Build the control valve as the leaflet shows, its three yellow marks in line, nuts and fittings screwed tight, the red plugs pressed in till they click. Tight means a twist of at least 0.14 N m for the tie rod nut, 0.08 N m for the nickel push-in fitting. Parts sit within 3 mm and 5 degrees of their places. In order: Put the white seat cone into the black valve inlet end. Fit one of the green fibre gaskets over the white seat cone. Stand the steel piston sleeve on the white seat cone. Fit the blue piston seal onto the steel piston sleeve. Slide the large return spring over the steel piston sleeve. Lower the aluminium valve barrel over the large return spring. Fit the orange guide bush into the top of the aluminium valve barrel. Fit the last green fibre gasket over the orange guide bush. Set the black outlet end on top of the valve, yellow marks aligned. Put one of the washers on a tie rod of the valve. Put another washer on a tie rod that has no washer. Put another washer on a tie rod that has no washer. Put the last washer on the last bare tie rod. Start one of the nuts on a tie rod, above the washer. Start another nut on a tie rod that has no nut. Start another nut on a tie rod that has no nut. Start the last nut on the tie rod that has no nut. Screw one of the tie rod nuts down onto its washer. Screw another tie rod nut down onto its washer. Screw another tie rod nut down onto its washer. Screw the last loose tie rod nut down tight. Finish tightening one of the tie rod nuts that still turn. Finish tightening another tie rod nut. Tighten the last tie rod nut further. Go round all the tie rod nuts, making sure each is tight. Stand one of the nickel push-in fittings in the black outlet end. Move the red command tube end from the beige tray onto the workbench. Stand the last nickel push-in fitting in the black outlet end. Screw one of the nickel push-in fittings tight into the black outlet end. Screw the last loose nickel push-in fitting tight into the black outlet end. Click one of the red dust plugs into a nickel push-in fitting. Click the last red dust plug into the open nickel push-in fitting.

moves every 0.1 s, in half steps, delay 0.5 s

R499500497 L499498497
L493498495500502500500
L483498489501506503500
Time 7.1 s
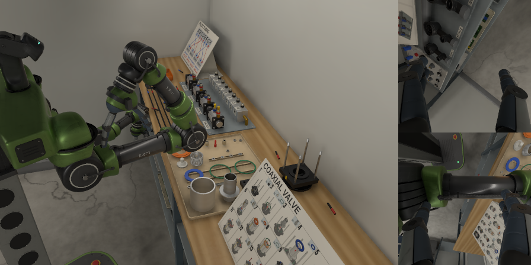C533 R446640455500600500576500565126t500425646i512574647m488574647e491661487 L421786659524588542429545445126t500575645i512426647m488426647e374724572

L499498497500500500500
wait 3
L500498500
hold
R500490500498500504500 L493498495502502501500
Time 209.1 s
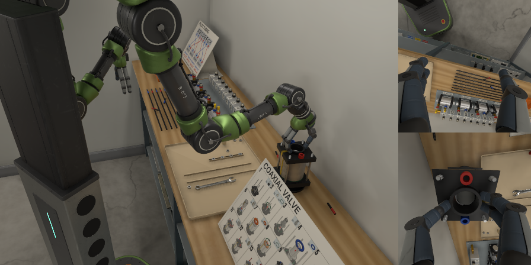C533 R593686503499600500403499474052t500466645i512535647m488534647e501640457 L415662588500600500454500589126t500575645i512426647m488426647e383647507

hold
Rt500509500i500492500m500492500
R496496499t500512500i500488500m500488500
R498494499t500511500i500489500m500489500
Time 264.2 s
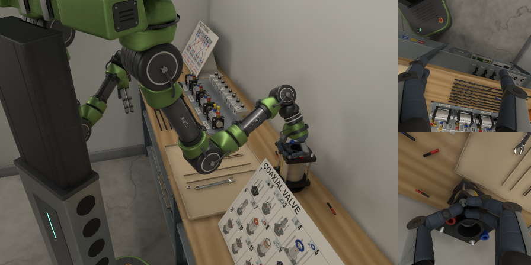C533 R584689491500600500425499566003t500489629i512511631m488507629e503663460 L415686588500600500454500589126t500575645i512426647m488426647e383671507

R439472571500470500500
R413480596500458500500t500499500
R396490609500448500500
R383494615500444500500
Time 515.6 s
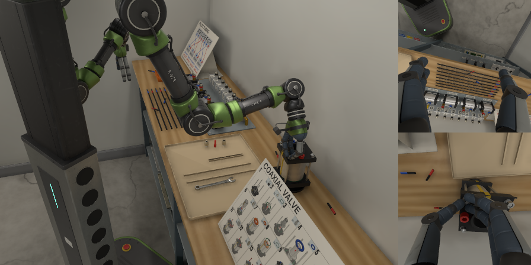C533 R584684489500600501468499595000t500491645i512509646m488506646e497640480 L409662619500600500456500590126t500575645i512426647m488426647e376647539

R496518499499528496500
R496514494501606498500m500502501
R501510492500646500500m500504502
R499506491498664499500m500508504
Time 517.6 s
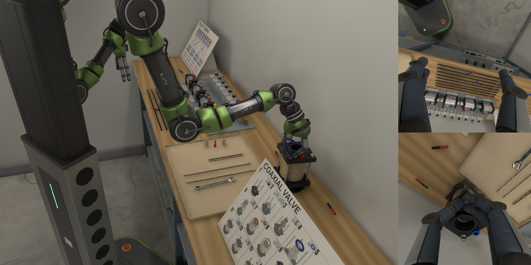C533 R584684490500600502417499556000t500490646i512508646m488505644e487643476 L409662619500600500456500590126t500575645i512426647m488426647e376647539

R507484498500356500500i500501501m500496498
R504496499498342499500m500495497
R503510503499352497500i500499500m500496498
R497518503499434496500
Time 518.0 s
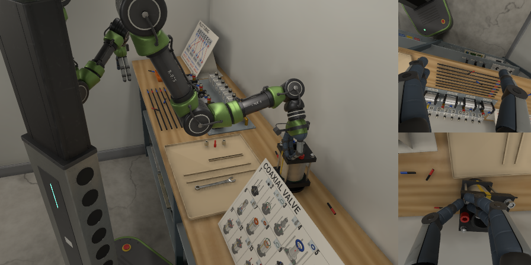C533 R584685489500600501468499595003t500490646i512508646m488512649e496640480 L410662619500600500456500590126t500575645i512426647m488426647e376647539

R496518501499528496500i500499499
R496514494501606498500m500499500
R501510490500646500500m500501502
R499506491498664499500m500503504
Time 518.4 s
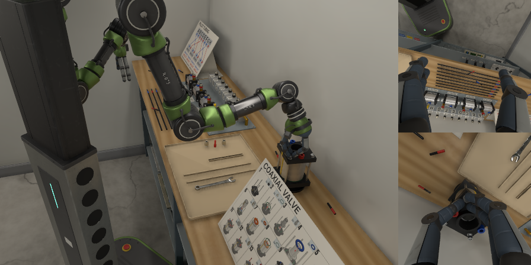C533 R585683489498600501413498550001t500491645i512509647m488510647e490643477 L409662619500600500456500590126t500575645i512426647m488426647e376647539

R494504494498654499500m500504504
R495492496496572499500t500499501m500506504
R501486496496476499500i500501501m500508504
R500486500498396499500i500502502m500508503
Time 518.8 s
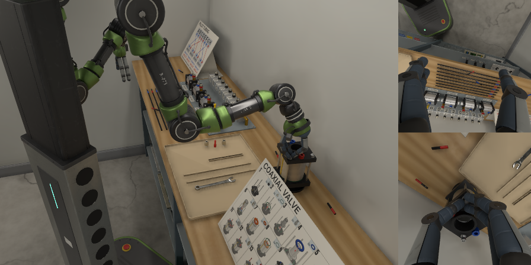C533 R584684490500600501417499556000t500491645i512508647m488505644e487643476 L409662619500600500456500590126t500575645i512426647m488426647e376647539

R499490504498364499500m500507501
R497494503499390497500m500500498
Ri500499499m500496497
Rm500495498
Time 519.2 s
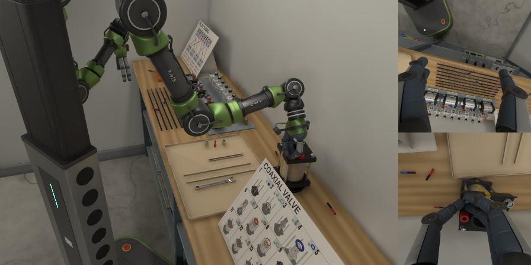C533 R584684489500600501468499595000t500491645i512508646m488507648e496640480 L410662619500600500456500590126t500575645i512426647m488426647e376647539

Rm500496499
R498500499500496500500
hold
R496498499
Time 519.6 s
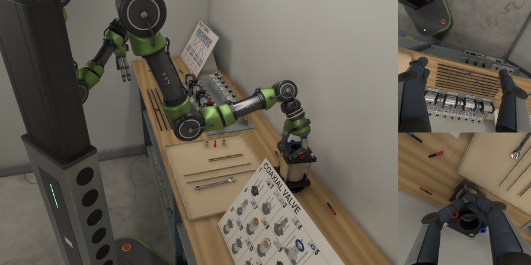C533 R584683490500600501420499560004t500490646i512509648m488513648e489643477 L409662619500600500456500590126t500575645i512426647m488426647e376647539

hold
R498498499500492500500
R500506500500452500500
R502512501500420500500
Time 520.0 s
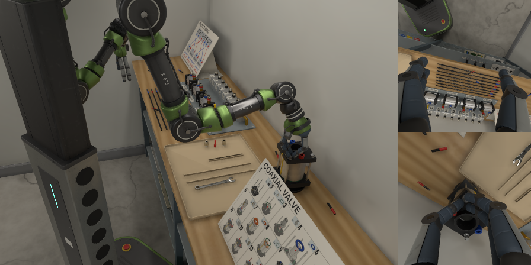C533 R585683490500600500415500553001t500490646i512508647m488509647e488643476 L409662619500600500456500590126t500575645i512426647m488426647e376647539

R500514500500462500500
R499512497501538498500
R500508494501610498500t500501499m500499499
R501504490498648499500i500499499
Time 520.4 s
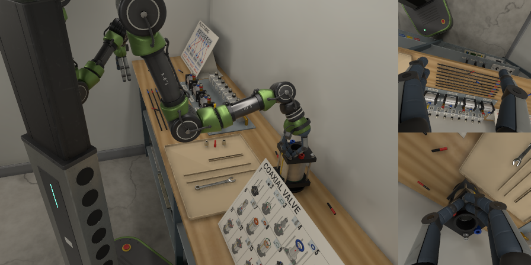C533 R585683490500600500414500551001t500490646i512508647m488508647e488643476 L409662619500600500456500590126t500575645i512426647m488426647e376647539

R501498492498664499500t500502499
R496494494496652499500t500503499
R494488498496572499500t500503499i500500501m500496499
R497482501496476499500t500503499m500494499
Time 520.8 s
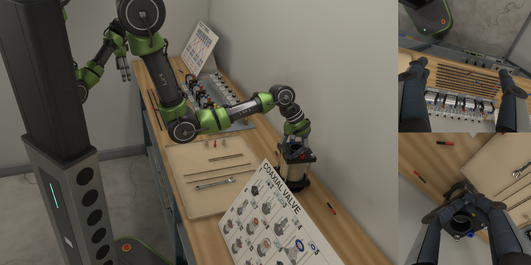C533 R585685490499600501409499540001t500490646i512508647m488508647e486644475 L409662619500600500456500590126t500575645i512426647m488426647e376647539

R503480499498398499500
R507484498500356500500t500499501m500500501
R507496498501340498500t500498501m500503501
R503510503499352496500
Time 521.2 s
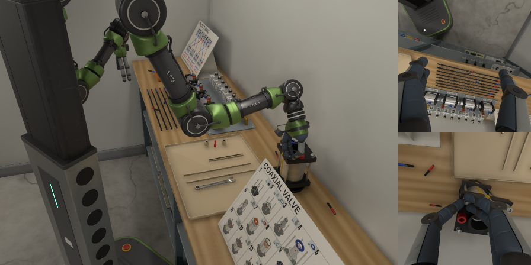C533 R584685489499600502457498590001t500491645i512508646m488510647e495640479 L409662619500600500456500590126t500575645i512426647m488426647e376647539

R499516502499432496500
R496516501499528496500m500501500
R496514494501606498500m500502501
R501510492501648498500m500505502
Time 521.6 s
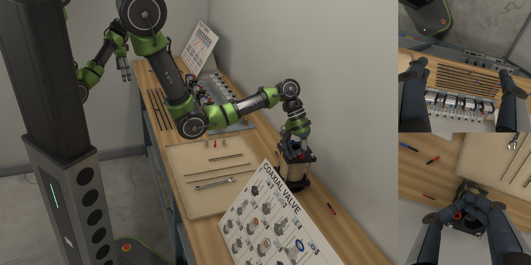C533 R585683490498600501426498568000t500492645i512508647m488506646e492642478 L409662619500600500456500590126t500575645i512426647m488426647e376647539

R501506492498664499500m500508505
R496502494496654499500m500509505
R495492496496572499500i500501500m500508504
R498486499496476499500m500504502
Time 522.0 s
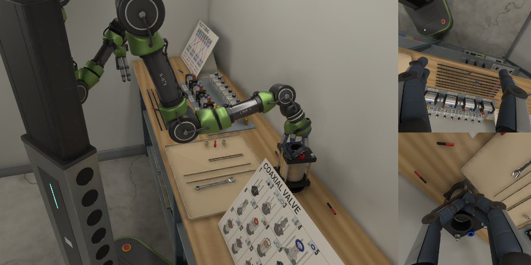C533 R585684490499600500409499541000t500491645i512508647m488506645e487643475 L409662619500600500456500590126t500575645i512426647m488426647e376647539

R504484499498396499500i500502500m500498499
R507484498498356499500i500502500m500494497
R506496500499340497500
R503508503499352496500i500499500m500496498
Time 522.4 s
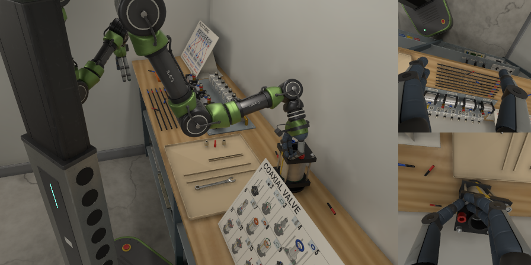C533 R584685489500600502465498594002t500491646i512507646m488512649e495640479 L409662619500600500456500590126t500575645i512426647m488426647e376647539

R497518501499434496500i500499500
R496518501499528496500
R498510495501606498500i500499500
R499504491500646500500
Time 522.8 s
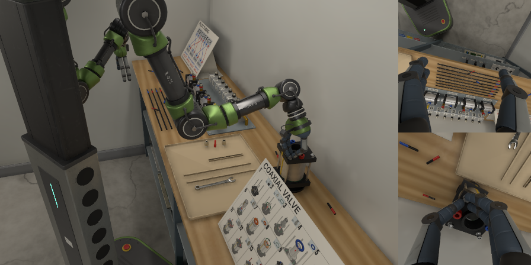C533 R585683490498600501426498568002t500491646i512509646m488511648e492642478 L409662619500600500456500590126t500575645i512426647m488426647e376647539

R498500493500664500500i500502502m500500501
R496498494496654499500i500504503m500500502
R496492499496572499500i500506504
R497486501496476499500i500509504
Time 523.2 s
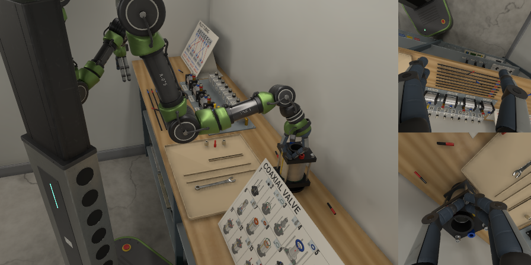C533 R585685490499600500409499541000t500491646i512507646m488508646e486644475 L409662619500600500456500590126t500575645i512426647m488426647e376647539

R504484499498396499500i500510503m500498499
R507486498501356498500
R505498498501342498500i500495498m500500499
R501510503499352496500i500493497
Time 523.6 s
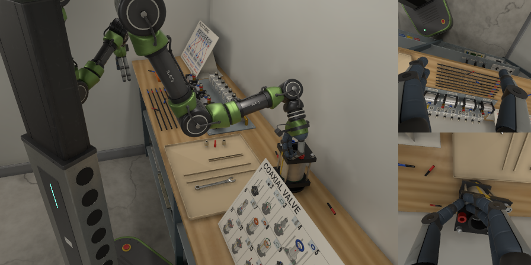C533 R584685489499600501465498594000t500491646i512506646m488509647e495640479 L409662619500600500456500590126t500575645i512426647m488426647e376647539

R497516501499434496500
R496516501499528496500
R496512494501606498500m500503501
R501508492500646500500m500506503
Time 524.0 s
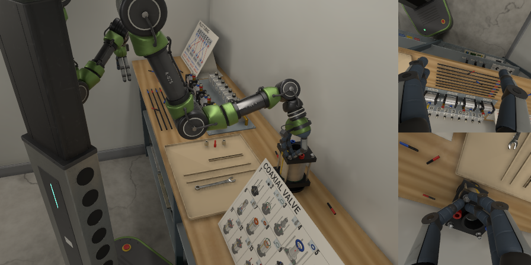C533 R585683490498600501426498567003t500491646i512515650m488507647e492642478 L409662619500600500456500590126t500575645i512426647m488426647e376647539

R499506491498664499500m500509505
R496502492496654499500m500510505
R495490496496572499500
R496484501498476499500m500499500
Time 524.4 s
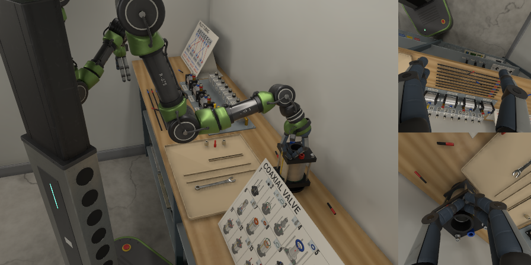C533 R585684490500600500406499535000t500491646i512508647m488506645e486644475 L409662619500600500456500590126t500575645i512426647m488426647e376647539

R504480501498396499500m500494498
R507484498500356500500i500501501
R507496498499342497500m500496498
R504510501499352496500i500499500
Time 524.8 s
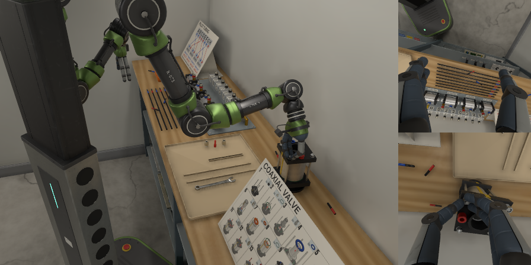C533 R584685489500600501465499594003t500491646i512508646m488514649e495640479 L409662619500600500456500590126t500575645i512426647m488426647e376647539

R497518501499434496500i500499499m500499499
R494516500499528496500
R496510494501606498500
R499504491500646500500i500501501
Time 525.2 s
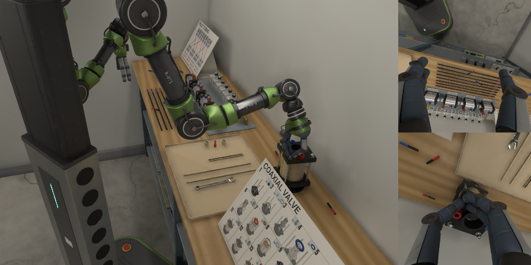C533 R585683490499600501434498575001t500491646i512508647m488510648e492642478 L409662619500600500456500590126t500575645i512426647m488426647e376647539

R498502493498662499500i500504503m500502502
R494496494496654499500i500506504m500503503
R494482498496572499500i500508504m500503503
R497468501498476499500i500510504
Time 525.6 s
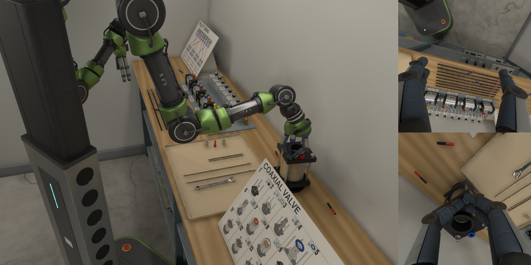C533 R585685490499600500406499535000t500491646i512507646m488507646e486644475 L409662619500600500456500590126t500575645i512426647m488426647e376647539

R504468501500398500500i500509502m500502501
R505474491500358500500i500500499m500499499
R495486460499346497500i500495497m500498498
R484492431499348496500i500494497
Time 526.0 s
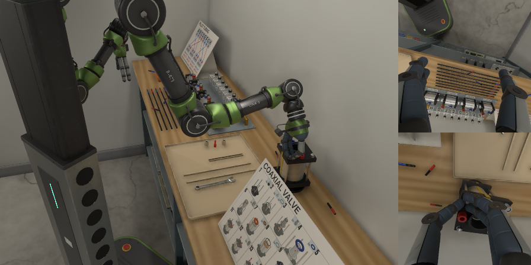C533 R584684489500600501464499593000t500491646i512507647m488508647e495640479 L409662619500600500456500590126t500575645i512426647m488426647e376647539

R478498429499382496500i500495498
R477502450499428496500
R483504475
hold
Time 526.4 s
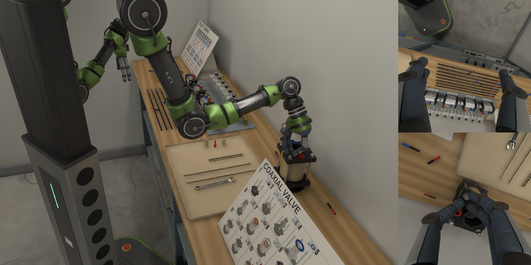C533 R585681489498600501427498568004t500491646i512514649m488510648e492642478 L409662619500600500456500590126t500575645i512426647m488426647e376647539

hold
hold
hold
hold
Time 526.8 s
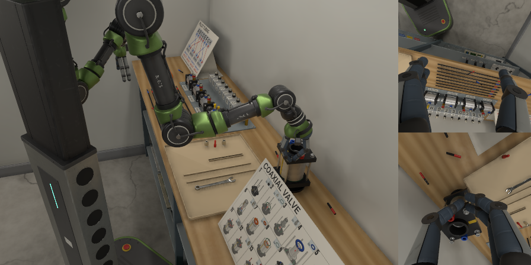C533 R582681480499600500401499515000t500491646i512509647m488508647e482645472 L409662619500600500456500590126t500575645i512426647m488426647e376647539

hold
hold
hold
R513498542
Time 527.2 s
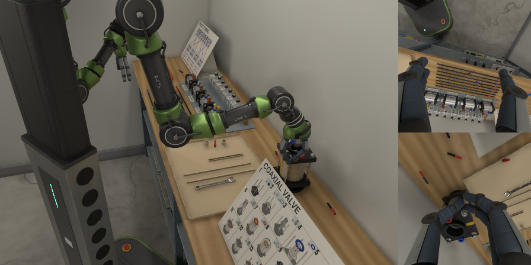C533 R581681480500600500401500512000t500491646i512508646m488508647e481645471 L409662619500600500456500590126t500575645i512426647m488426647e376647539

R524498578501498498500
R523498580
R516500552
R505506523
R500514506
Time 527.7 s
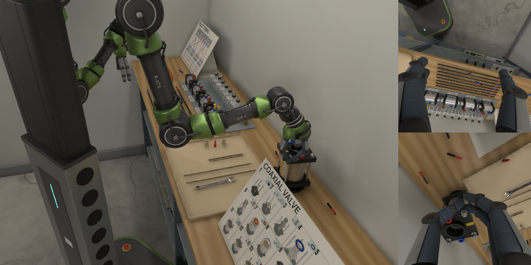C533 R581681479500600500401500512000t500491646i512508646m488508647e481645471 L409662619500600500456500590126t500575645i512426647m488426647e376647539

R496520499
R497522497502508501500
R501518496502550501500
R504512495500598500500
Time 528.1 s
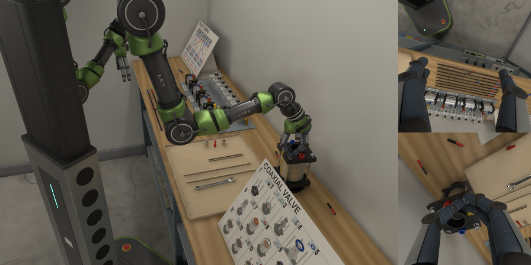C533 R585681490500600500401500511000t500491646i512508646m488508647e485644474 L409662619500600500456500590126t500575645i512426647m488426647e376647539

R504506493500638500500
R503502492498658499500i500501501m500499500
R499500496499666497500i500503502m500498499
R497496497497652497500i500505504m500496499
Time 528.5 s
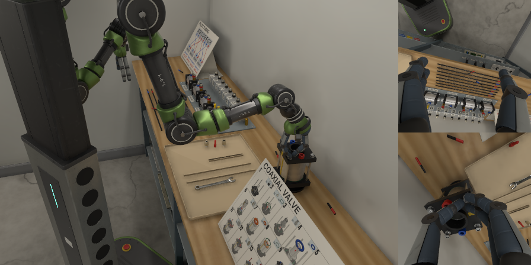C533 R585684490500600500401500512000t500491646i512508646m488508647e484644474 L409662619500600500456500590126t500575645i512426647m488426647e376647539

R497492501497570497500i500507504m500495498
R501486503496474499500i500509505m500494498
R506484502498396499500i500511504m500494498
R511484499500354500500i500501499m500502501
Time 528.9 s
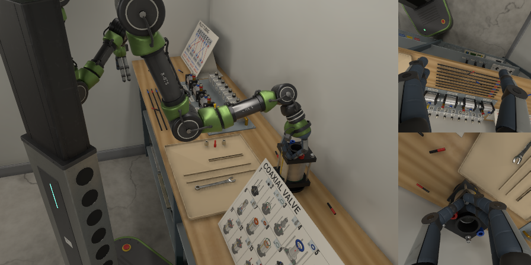C533 R585685489499600501424498565000t500491646i512506645m488510647e490642477 L409662619500600500456500590126t500575645i512426647m488426647e376647539

R507496498501340498500i500496496
R504508501501350496500i500495497m500504501
R497516501499432496500
R494516500499528496500i500499500
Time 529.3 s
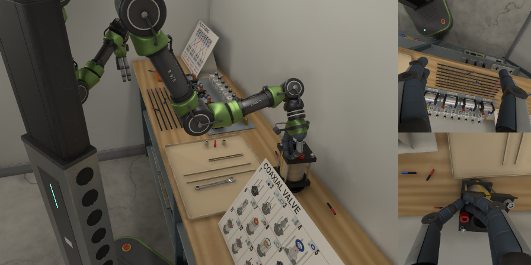C533 R584684489500600500464500593000t500491646i512508647m488507646e496640480 L409662619500600500456500590126t500575645i512426647m488426647e376647539

R496512494499606497500i500499501
R501508492501646498500i500501503
R499504491498662499500
R496500492498652499500i500507505
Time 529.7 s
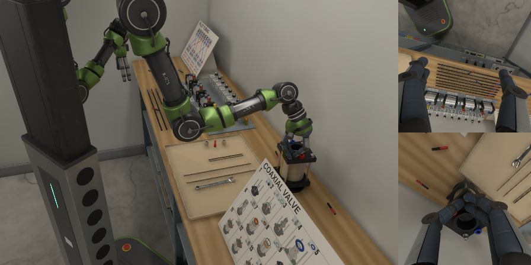C533 R586683490498600501414498550000t500491646i512509647m488507647e488643476 L409662619500600500456500590126t500575645i512426647m488426647e376647539

R495496496496570499500i500512506
R496490501498474499500i500518506
R501486503498396499500i500520506
R506486502500356500500i500519506
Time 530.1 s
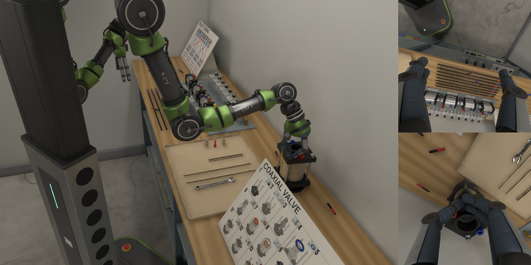C533 R585684490499600501424499565000t500491646i512503644m488508646e490642477 L409662619500600500456500590126t500575645i512426647m488426647e376647539

R504500501499340497500i500517503
R503510503499350496500i500498499
R497516501499432496500i500489496
R496516499499528496500i500486496
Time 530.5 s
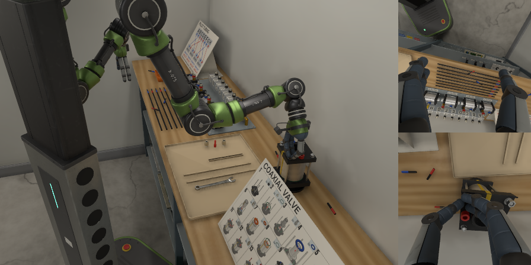C533 R585684489500600501464500593000t500491646i512503646m488508646e496640480 L410662619500600500456500590126t500575645i512426647m488426647e376647539

R496508492501606498500
R501500492501646498500i500492498
R498496493499660497500i500490497m500500501
R495492496497650497500i500489496
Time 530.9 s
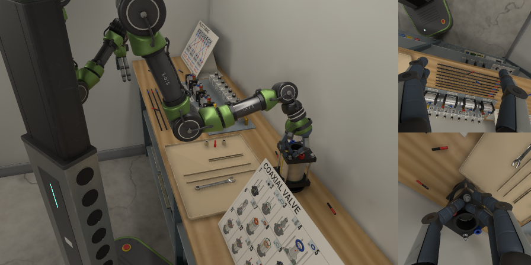C533 R585684490498600500409498541008t500491646i512523651m488508646e488643476 L409662619500600500456500590126t500575645i512426647m488426647e376647539

R496486499496570499500t500502499i500489496m500497500
R500482500498474499500m500495499
R507482498498396499500t500503499i500495498m500494498
R511484498500354500500
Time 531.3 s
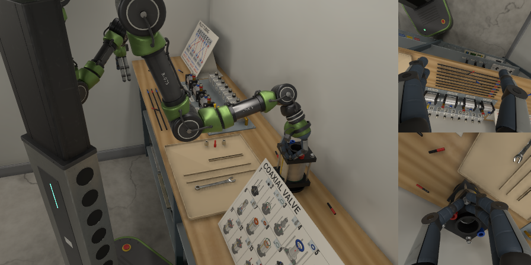C533 R585685490499600501424498565002t500490646i512510647m488509646e490642477 L409662619500600500456500590126t500575645i512426647m488426647e376647539

R506496500499340497500t500499500i500508502m500502500
R503510503499350497500i500507502
R497516503499432496500
R494516500499526496500i500502501
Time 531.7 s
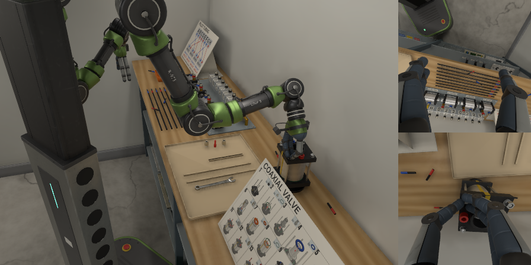C533 R584684490500600501464499593000t500491645i512503645m488508647e496640480 L409662619500600500456500590126t500575645i512426647m488426647e376647539

R496512494501606498500i500502501
R501508492501646498500i500505503
R499504491498662499500i500509505
R494500494498650499500i500511506
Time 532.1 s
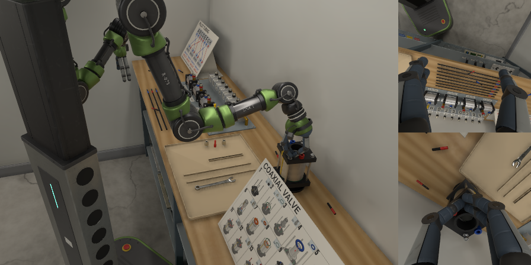C533 R585684490498600500409498542000t500491645i512506646m488506646e488643476 L409662619500600500456500590126t500575645i512426647m488426647e376647539

R492494497498570499500i500513506
R495488502498474499500i500517506
R501486503498396499500i500520506
R506488502500356500500i500521506
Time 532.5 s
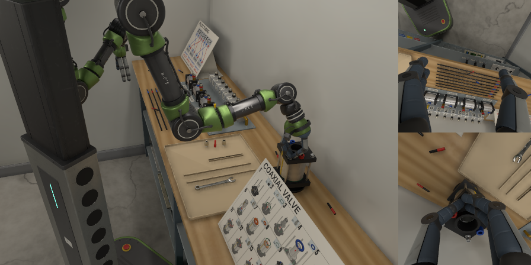C533 R585685490499600501424499565000t500491645i512503643m488508647e490642477 L409662619500600500456500590126t500575645i512426647m488426647e376647539

R504500501500340500500i500513503
R503510503499350496500i500494499
R497516501499430496500i500487497
R494516498499526496500i500486496
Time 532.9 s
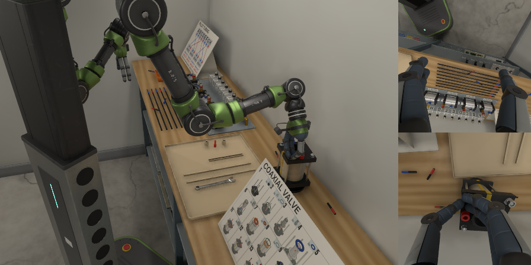C533 R585684489500600501468499595000t500490645i512503645m488508647e496640480 L410662619500600500456500590126t500575645i512426647m488426647e376647539

R496508494501606498500i500491497
R501500492499646497500i500492497
R498496493499662497500t500501500i500490496m500501500
R496492494497650497500t500502501i500489496
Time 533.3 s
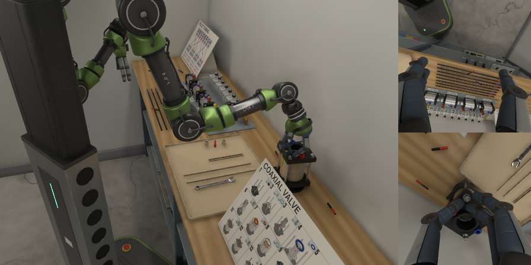C533 R585684490498600500409498542008t500490645i512523651m488508647e488643476 L409662619500600500456500590126t500575645i512426647m488426647e376647539

R496488499496570499500i500489496m500499500
R500484500498474499500t500503500m500497499
R506482500500394500500t500504499i500496498m500495499
R511482498500354500500
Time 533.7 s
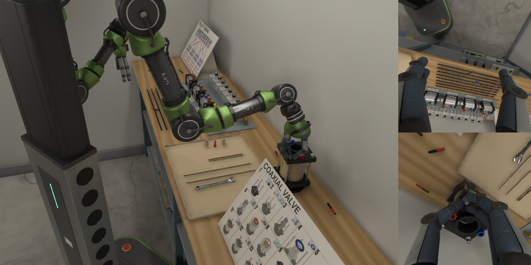C533 R585686490499600501424498565002t500490645i512510647m488508647e490642477 L409662619500600500456500590126t500575645i512426647m488426647e376647539

R506496500499338497500t500499499i500506502m500501500
R503510503499350496500
R497516503499430496500
R496514501499526496500i500503501m500501500
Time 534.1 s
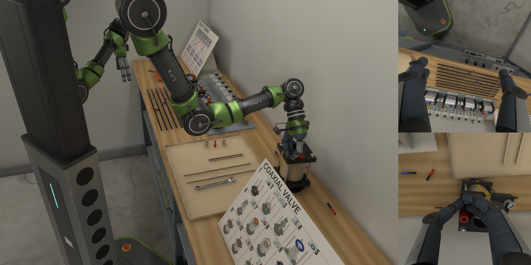C533 R584685489500600500465500594000t500491647i512503645m488509647e496640480 L409662619500600500456500590126t500575645i512426647m488426647e376647539

R497508497501606498500i500505502
R500504494501646498500i500508503
R498502495498662499500i500513506m500500501
R493496496496652499500i500515506
